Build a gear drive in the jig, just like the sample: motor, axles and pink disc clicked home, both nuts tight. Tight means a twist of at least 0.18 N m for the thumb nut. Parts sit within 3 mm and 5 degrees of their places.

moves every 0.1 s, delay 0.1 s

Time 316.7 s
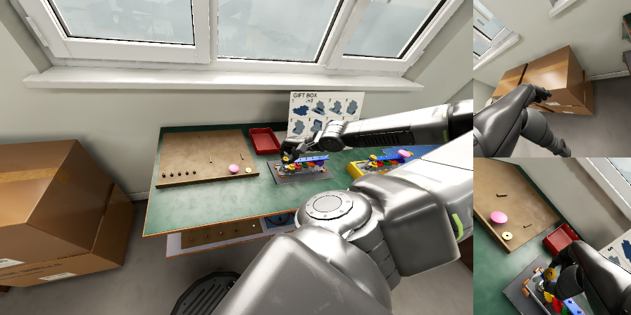C547 R566616360501600500455501589011t514529624i516566625m507544566r490542559l479541553e614518291 L391578255500600500571500429096t515512623i521394624m504394625r487393622l472396602e388544162 E454541

R500499500500525500500t503508498i501492498m500500499r499501499l500500499
R499499500500530500500t502505499i500495499
R499499500500541500500
R499499500500551500500t501506499i500494499
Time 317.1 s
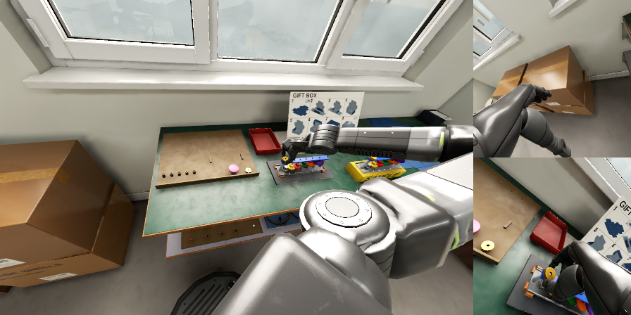C546 R566616361500600500492500600011t515529624i516565625m507544566r490542558l479541553e619531288 L391578255500600500571500429096t515512623i521394624m504394625r487393622l472396602e387544162 E454541

R499499501500556500500t501507499i501493498
R499499501500556500500t501508498i501492498m500500499
R500499500500557499500t501509498i501491498r500500499l500500499
R500499499500557499500t501511497i501490497m500501498r500501498
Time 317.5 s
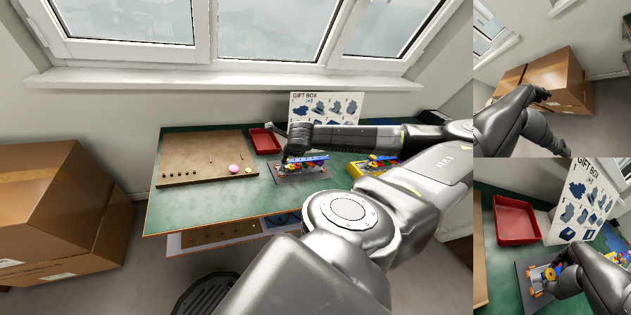C546 R566615361499600501563500578011t515529625i515565625m507544565r490542558l478541553e616541304 L391578255499600500571500429096t515512623i521394624m504394625r487393622l472396602e387544162 E454541

R499499499499556499500t502511497
R499499499499547500500t502509498i501492498
R499499499499527500500
Rt502510498i501491498
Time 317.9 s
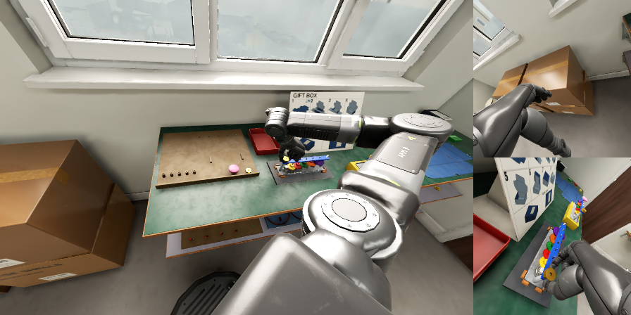C547 R567615361500600501599499512011t515529624i515564625m507545563r490543556l478541552e606549319 L391578255500600500571500429096t515512623i521394624m504394625r487393622l472396602e388544161 E454541

Rt502507498i501493498
Rt502505499i501495499m500499502r500499501l501500501
Rt501503499i501497499m500500501l500500501
R499499499500498500500t500501500i500499500m500501500r500501500l499500500
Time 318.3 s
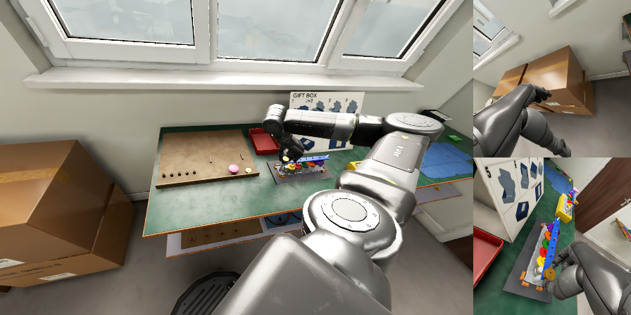C546 R566615361500600501600499504011t515529624i515565625m507545563r490543556l478541552e605549321 L391578255500600500571500429096t515512623i521394624m504394625r487393622l472396602e387544162 E454541

R500498499500489500500t499500500i500501500m500501499r500501499l500500499
R500496499500469500500t500499500i500501500m500500499e513494483
R500495499500452500500t500498500i500502500e521488470
R500494499500445500500t500497500i500502500e527481459
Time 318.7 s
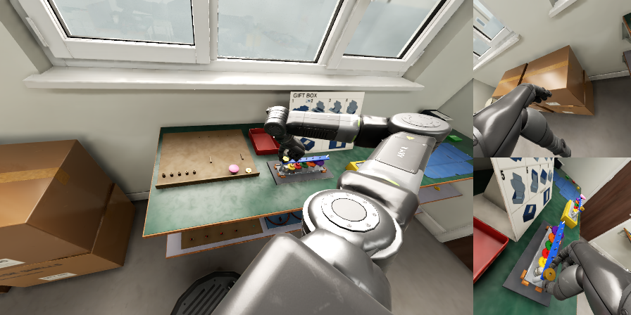C547 R567615361500600501597499524014t515528625i515567626m507546563r490543556l478541551e608548317 L391578255500600500571500429096t515512623i521394624m504394625r487393622l472396602e388544161 E454541

R500494499500444499500t500496500i500503500e525476454
R499496499500444499500t500498500i500502500m500499503r500498502l501499502e523475450
R499499499500444500500m500499506r500499504l500499503e517476450
R499499499499443500500r500498506l500499503
